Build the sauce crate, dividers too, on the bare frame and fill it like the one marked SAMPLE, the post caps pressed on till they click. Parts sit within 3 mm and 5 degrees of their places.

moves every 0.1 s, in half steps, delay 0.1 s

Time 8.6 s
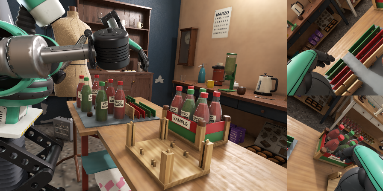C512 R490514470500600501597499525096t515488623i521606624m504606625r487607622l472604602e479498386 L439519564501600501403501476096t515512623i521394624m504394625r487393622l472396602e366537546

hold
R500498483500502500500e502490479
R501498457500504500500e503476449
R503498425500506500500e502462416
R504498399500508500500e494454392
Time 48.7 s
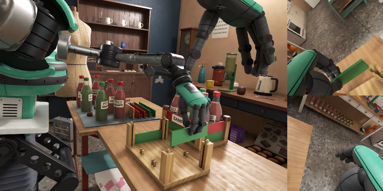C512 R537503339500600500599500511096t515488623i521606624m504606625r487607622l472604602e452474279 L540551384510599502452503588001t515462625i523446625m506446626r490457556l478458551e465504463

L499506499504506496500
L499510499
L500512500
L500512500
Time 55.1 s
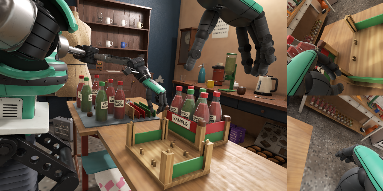C512 R536503339500600500599500511096t515488623i521606624m504606625r487607622l472604602e452474279 L517556454506600500409505540014t515468625i524439625m506439625r490460566l479460559e424503515

L475492614501470501500
L480492613500468500500
L483494613499468501500
L488494616500468500500
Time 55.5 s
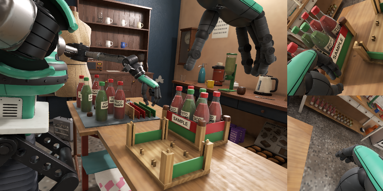C512 R536503339500600500599500511096t515488623i521606624m504606625r487607622l472604602e452474279 L512554481506600501401506516014t515468625i524439625m506439625r490460566l479460559e410502520

L491496616501470501500
L494498616501470501500e467490506
L497498616500468500500e474488505
L498498617500468500500
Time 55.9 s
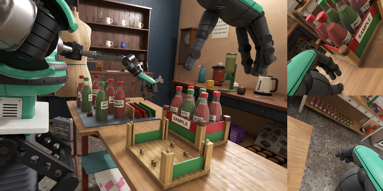C512 R536503339500600500599500511096t515488623i521606624m504606625r487607622l472604602e452474279 L511553502505600502400505497014t515468625i524439625m506439625r490460566l479460559e403500521

L498498615500470500500
L500500613500470500500
L501500615500468500500
L501500615500468500500
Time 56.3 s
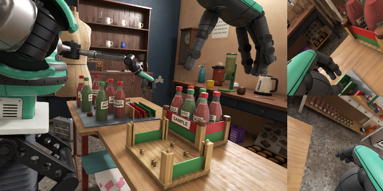C512 R536503339500600500599500511096t515488623i521606624m504606625r487607622l472604602e452474279 L511553528505600502404505472014t515468625i524439625m506439625r490460566l479460559e401500521

L500506610501470501500
L500522596503474500500e517502498
L501540579501478499500e516506496
L500554555501486499500
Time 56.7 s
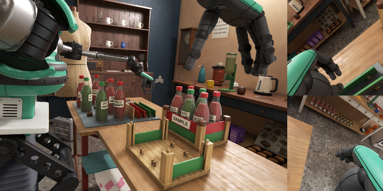C512 R537503339500600500599500511096t515488623i521606624m504606625r487607622l472604602e452474279 L511559547504600502410505456014t515468625i524439625m506439625r490460566l479460559e404500521

L499564531501492501500
L501560513
L501548504501498499500
L500526500
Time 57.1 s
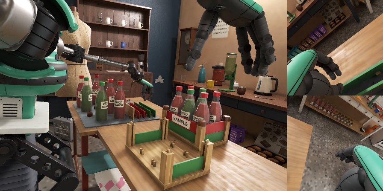C512 R537503339500600500599500511096t515488623i521606624m504606625r487607622l472604602e452474279 L512569550504600503412505454014t515468625i524439625m506439625r490460566l479460559e407504520

L499510499
hold
hold
L501512499
